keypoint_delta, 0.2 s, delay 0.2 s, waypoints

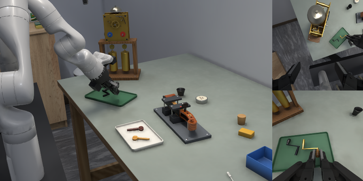R -121 552 1319, 39 77 51, 76 5 -65, 10. L -241 242 1625, 10 99 -7, 13 -9 -99, 85. Camera 612, -2 39 92, 100 6 0

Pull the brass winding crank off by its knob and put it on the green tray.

R502526500507499495492498508 L500500500
